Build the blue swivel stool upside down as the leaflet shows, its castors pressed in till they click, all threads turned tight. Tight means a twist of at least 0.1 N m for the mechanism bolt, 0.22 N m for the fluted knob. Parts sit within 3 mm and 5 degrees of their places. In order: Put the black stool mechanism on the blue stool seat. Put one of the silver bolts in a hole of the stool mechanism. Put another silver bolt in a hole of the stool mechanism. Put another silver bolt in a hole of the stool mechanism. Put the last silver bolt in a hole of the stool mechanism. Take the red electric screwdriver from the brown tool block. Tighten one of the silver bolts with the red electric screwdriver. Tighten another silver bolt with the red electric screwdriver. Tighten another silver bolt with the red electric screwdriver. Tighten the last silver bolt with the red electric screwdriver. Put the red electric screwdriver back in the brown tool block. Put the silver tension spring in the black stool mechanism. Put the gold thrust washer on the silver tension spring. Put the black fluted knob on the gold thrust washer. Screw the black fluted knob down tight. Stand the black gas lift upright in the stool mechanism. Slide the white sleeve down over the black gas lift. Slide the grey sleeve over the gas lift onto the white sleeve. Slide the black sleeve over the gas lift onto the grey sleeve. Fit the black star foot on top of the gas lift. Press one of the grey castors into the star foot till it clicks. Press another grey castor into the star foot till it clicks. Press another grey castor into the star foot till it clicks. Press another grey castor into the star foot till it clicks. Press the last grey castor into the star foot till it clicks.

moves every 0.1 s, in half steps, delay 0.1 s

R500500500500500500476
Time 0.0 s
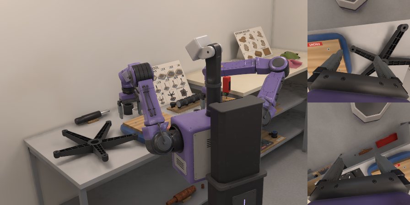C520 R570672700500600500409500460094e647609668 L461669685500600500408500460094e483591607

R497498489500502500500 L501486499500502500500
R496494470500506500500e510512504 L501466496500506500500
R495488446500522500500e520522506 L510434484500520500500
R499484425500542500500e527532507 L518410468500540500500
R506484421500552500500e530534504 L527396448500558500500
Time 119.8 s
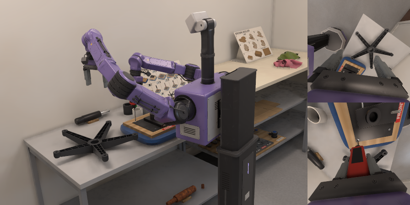C520 R461662743484598489564502423046e549633761 L428613648500600500413500549094e464593581

hold
hold
hold
hold
R494520498
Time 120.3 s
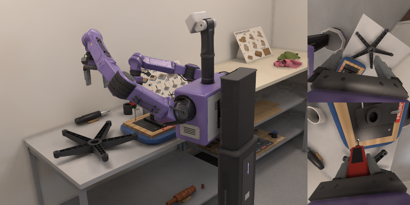C520 R461663743484598489564502423046e549633760 L428613648500600500413500549094e464593581

hold
R499520502
R499520497
hold
hold
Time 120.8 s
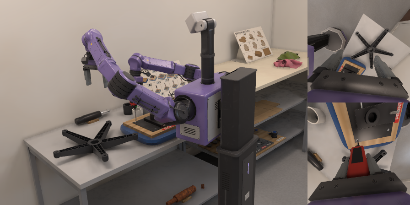C520 R461663742485598487565500424046e549634760 L428613648500600500413500549094e464593581

hold
hold
hold
R494518501
R499518502
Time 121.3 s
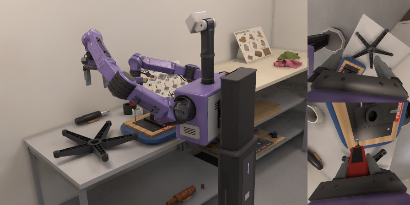C520 R461663742484598487564501424046e549635761 L428613648500600500413500549094e464593581

R499518497
hold
hold
hold
R499518502
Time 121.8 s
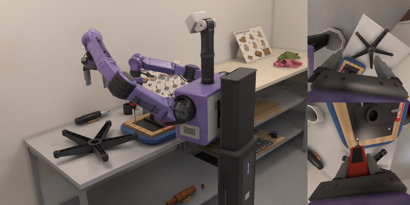C520 R461664742484598487564501424046e549635761 L428613648500600500413500549094e464593581

hold
R499518502
hold
hold
hold
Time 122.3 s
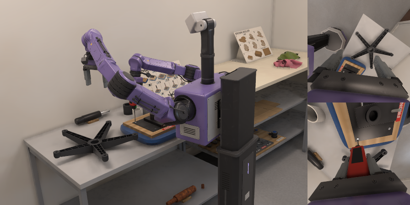C520 R461664742484598487564501424046e549635761 L428613648500600500413500549094e464593581

R499520502
hold
hold
hold
hold
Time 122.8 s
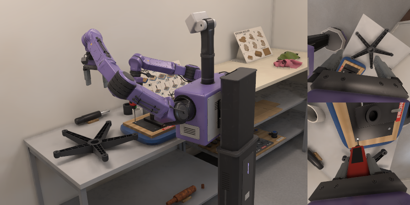C520 R461664742483598487564501424046e549635761 L428613648500600500413500549094e464593581

hold
hold
hold
R499522502
hold
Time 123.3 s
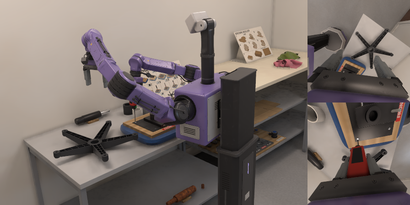C520 R461664742483598487564501424046e549635761 L428613648500600500413500549094e464593581

hold
hold
hold
hold
hold
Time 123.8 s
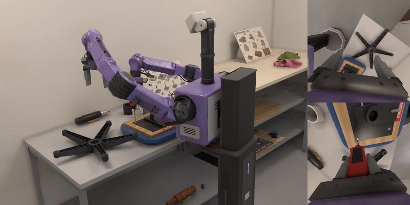C520 R461664742484598487564501424046e549635761 L428613648500600500413500549094e464593581

hold
hold
R499524502
hold
hold
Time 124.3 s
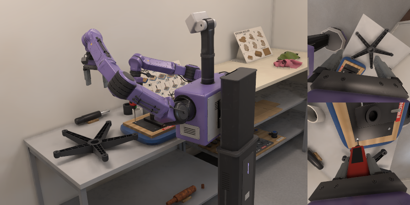C520 R461664742484598487564501424046e549635761 L428613648500600500413500549094e464593581

hold
hold
hold
hold
hold
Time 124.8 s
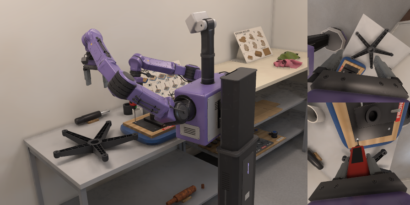C520 R461664742484598487564501424046e549635761 L428613648500600500413500549094e464593581

hold
R499526502
hold
hold
hold
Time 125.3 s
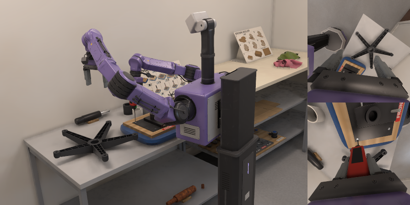C520 R461664742484598487564501424046e549635761 L428613648500600500413500549094e464593581

hold
hold
hold
hold
R499518502
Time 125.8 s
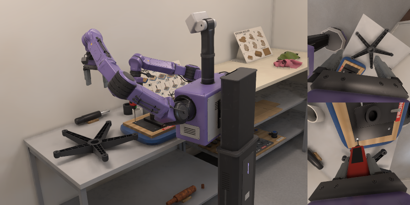C520 R461664742483598487564501424046e549635761 L428613648500600500413500549094e464593581

R500510500
R500500500
R500490500
R502482501
R500474500
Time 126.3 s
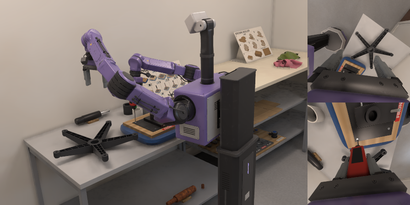C520 R461664742484598487564500424046e549634761 L428613648500600500413500549094e464593581

R500478500
R499486502
hold
hold
hold
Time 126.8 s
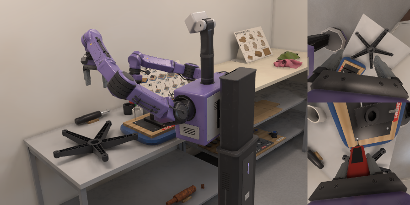C520 R461660742485598487564500424046e549632760 L428613648500600500413500549094e464593581

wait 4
R501500498
hold
R501506498
R501510498
R500514500
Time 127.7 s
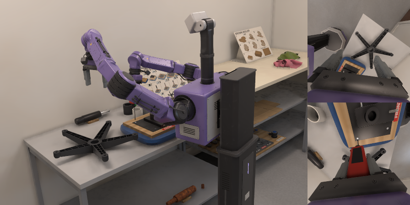C520 R461661742485598487564500424046e549632760 L428613648500600500413500549094e464593581

R500514500
R500512500
R501512498
R503510499
R503510499
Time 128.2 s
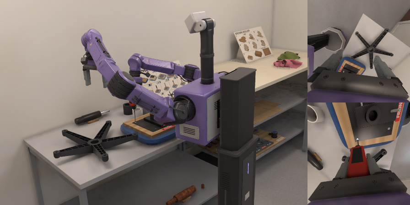C520 R461664742485598487564500424046e549634760 L428613648500600500413500549094e464593581

R500512500
hold
R499514502
hold
hold
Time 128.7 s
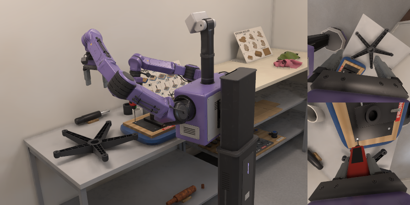C520 R461664742484598487564501424046e549634761 L428613648500600500413500549094e464593581

R500516500
hold
hold
R500518500
R499518502
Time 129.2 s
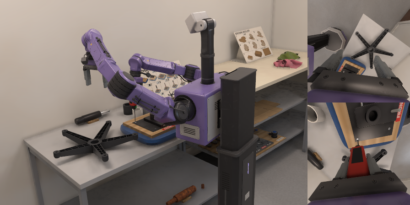C520 R461664742484598488564501424046e549634761 L428613648500600500413500549094e464593581

hold
R499520502
hold
hold
hold
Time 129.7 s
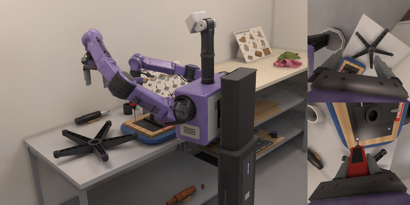C520 R461664742484598487564501424046e549635761 L428613648500600500413500549094e464593581

hold
hold
hold
hold
hold
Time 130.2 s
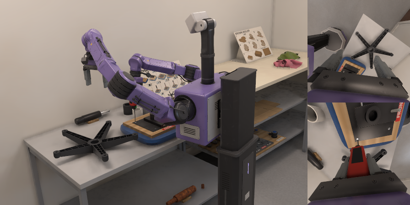C520 R461664742483598487564501424046e549635761 L428613648500600500413500549094e464593581

R499522502
hold
hold
hold
hold
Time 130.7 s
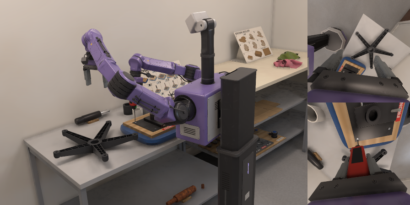C520 R461664742483598488564501424046e549635761 L428613648500600500413500549094e464593581

hold
hold
hold
hold
R497524501
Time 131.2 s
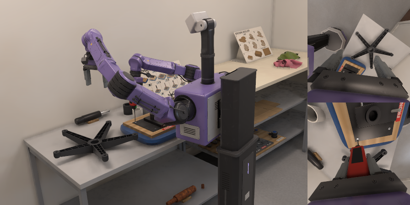C520 R461664742483598488564501424046e549635761 L428613648500600500413500549094e464593581

hold
R499524502
hold
hold
hold
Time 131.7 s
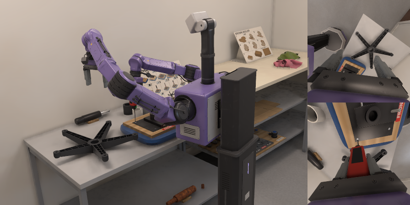C520 R461664742484598488564501424046e549635761 L428613648500600500413500549094e464593581

hold
R499524502498500496500
hold
R497526501
hold
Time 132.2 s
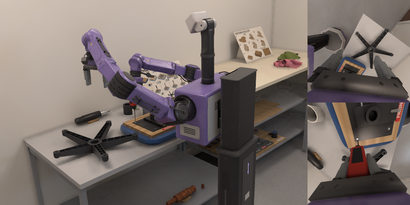C520 R461664742483598487565501424046e549635761 L428613648500600500413500549094e464593581

hold
hold
hold
hold
hold
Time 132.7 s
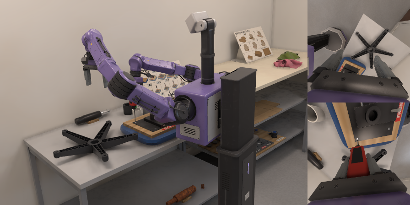C520 R461664742483598487565501424046e549635761 L428613648500600500413500549094e464593581

hold
hold
R499518502
R500510500
R500500500
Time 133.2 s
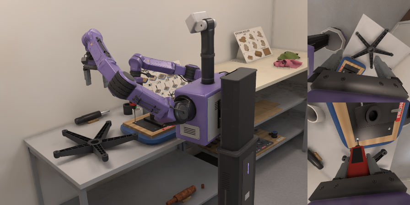C520 R461664742483598488565501424046e549635761 L428613648500600500413500549094e464593581

R500490500
R500482500
R500474500
R500476500
hold
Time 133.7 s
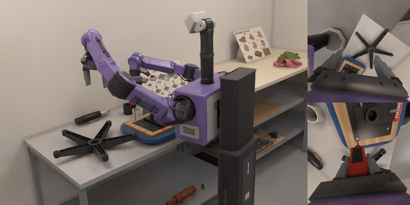C520 R461662742485598486565499424046e549633760 L428613648500600500413500549094e464593581

hold
hold
hold
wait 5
R501502498
R501506498
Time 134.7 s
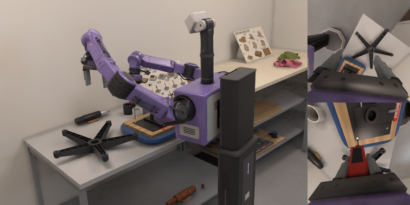C520 R461660742485598486565499424046e548632760 L428613648500600500413500549094e464593581

R500510500
R502512501
R502512501
R503512499
R500510500
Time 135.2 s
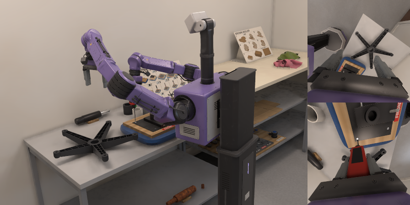C520 R461662742485598486565499424046e549633760 L428613648500600500413500549094e464593581

R500510500
R500510500
R500510500502500501500
R500512500
hold
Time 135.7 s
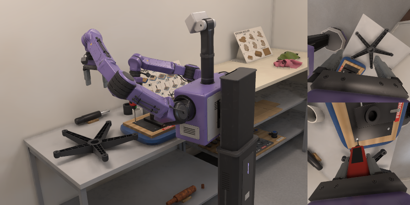C520 R461664742485598487565500424046e549634761 L428613648500600500413500549094e464593581

hold
hold
R498514503
hold
hold
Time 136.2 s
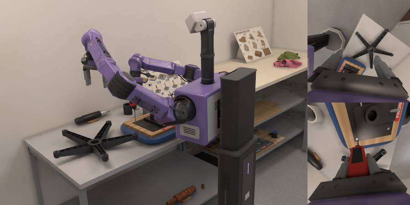C520 R461664742484598486565500424046e549635761 L428613648500600500413500549094e464593581

R500508504
hold
R500510504
hold
hold
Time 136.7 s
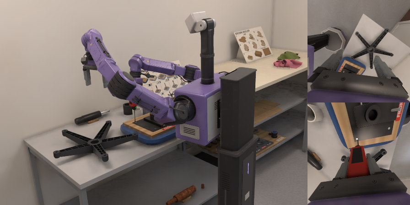C520 R461665742483598486565500424046e549635761 L428613648500600500413500549094e464593581

R502512504
hold
hold
hold
R503504499
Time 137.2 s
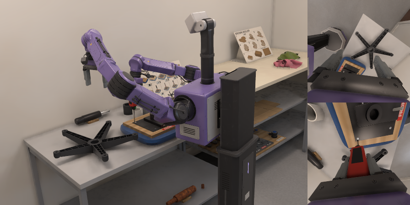C520 R460665742482597487565502424046e550636761 L428613648500600500413500549094e464593581

R503496499
R504490498
R504482498
R506474499
R504472500
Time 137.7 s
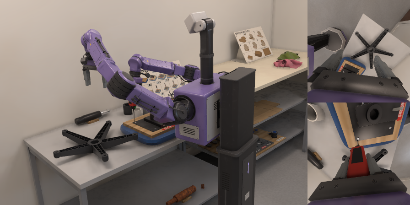C520 R460664742483598487565501424046e549634761 L427613648500600500413500549094e464593581

R502478501
hold
hold
hold
hold
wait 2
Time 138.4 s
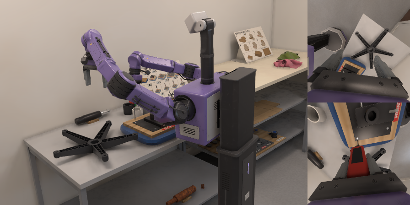C520 R461660742485598487565500424046e549632760 L428613648500600500413500549094e464593581

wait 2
R503498502
R505500503
R505504503
R503510502
R502512501
R502512501
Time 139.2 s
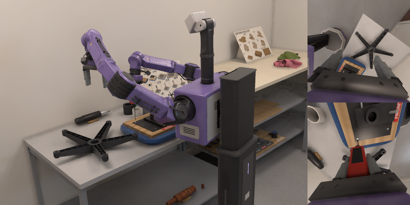C520 R461661743484598487565500424046e549633761 L428613648500600500413500549094e464593581

R502510501
R502510501
R500510500
R501510498
hold
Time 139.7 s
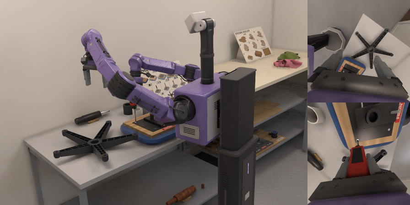C520 R461664743485598487564500424046e550634761 L428613648500600500413500549094e464593581

R500506500
hold
hold
R500506500
hold
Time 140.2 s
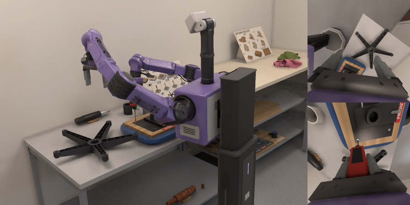C520 R461664743484598487565500424046e550635761 L428613648500600500413500549094e464593581

R500508500
hold
hold
R500510500
hold
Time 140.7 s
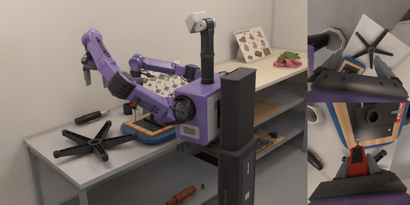C520 R461664743484598487565501424046e550635761 L428613648500600500413500549094e464593581

R499510502498502499500
R499512502
hold
hold
R499506502498502499500
R499500502498500499500
